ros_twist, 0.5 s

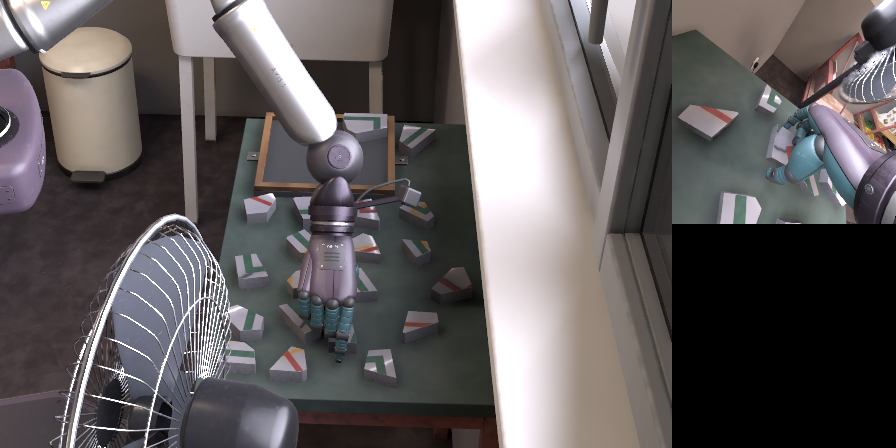R 520 -289 15, 0 -1 -100, -28 -96 1, 49, tips 15 3 124, 15 90 125, 6 44 75, -10 40 66, -21 39 60. Base. Camera 235 -1382 1052, 20 77 -60, 97 -24 1

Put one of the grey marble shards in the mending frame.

twist: {linear: {x: 0.001, y: -0.001, z: 0.012}, angular: {x: 0.00, y: 0.00, z: 0.00}}
gripper: {position: 0.048}
thumb: {thumb_x: 0.000, thumb_y: 0.000, thumb_z: 0.000}
index: {index_x: 0.000, index_y: 0.000, index_z: 0.000}
middle: {middle_x: 0.000, middle_y: 0.000, middle_z: 0.000}
ring: {ring_x: 0.000, ring_y: 0.000, ring_z: 0.000}
little: {little_x: 0.000, little_y: 0.000, little_z: 0.000}
cmd_vel: {linear: {x: 0.000, y: 0.000}, angular: {z: 0.000}}
